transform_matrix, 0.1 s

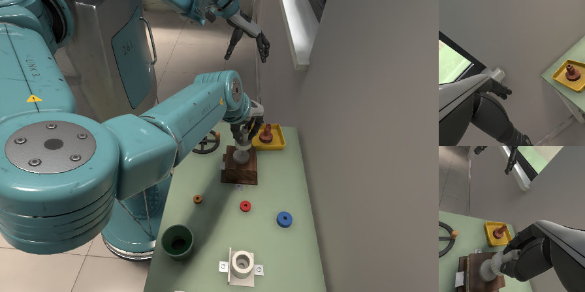R 423 -147 940, 0 2 -100, 68 73 1, 12, tips 14 34 124, 24 61 125, 6 61 125. L 422 164 985, 0 0 -100, -100 0 0, 96, tips 15 12 123, 21 -106 124, 4 -106 125. Base. Camera 386 -591 1387, -3 67 -74, 100 8 2
right matrix: -0.731 0.682 0.000 0.423 0.682 0.731 0.016 -0.147 0.011 0.012 -1.000 0.940; gripper: 0.012; thumb: 0.014 0.034 0.124; index: 0.024 0.061 0.125; middle: 0.006 0.061 0.125
left matrix: 0.000 -1.000 0.000 0.422 -1.000 0.000 0.000 0.164 0.000 0.000 -1.000 0.985; gripper: 0.096; thumb: 0.015 0.012 0.123; index: 0.021 -0.106 0.124; middle: 0.004 -0.106 0.125
base: 0.000 0.000 0.000

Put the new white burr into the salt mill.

right matrix: -0.731 0.683 0.001 0.423 0.683 0.731 0.016 -0.147 0.010 0.013 -1.000 0.915; gripper: 0.000; thumb: 0.016 0.044 0.121; index: 0.022 0.053 0.123; middle: 0.006 0.057 0.124
